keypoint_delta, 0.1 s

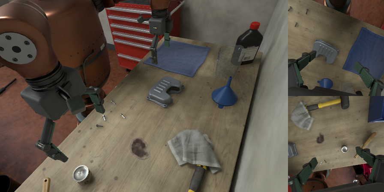R -195 370 240, 0 100 0, -44 0 -90, 138. L 34 457 703, 0 100 0, 44 0 90, 138. Camera 1533, -7 72 69, 99 10 0

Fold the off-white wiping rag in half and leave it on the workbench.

R500500500483501463518501535 L500500500
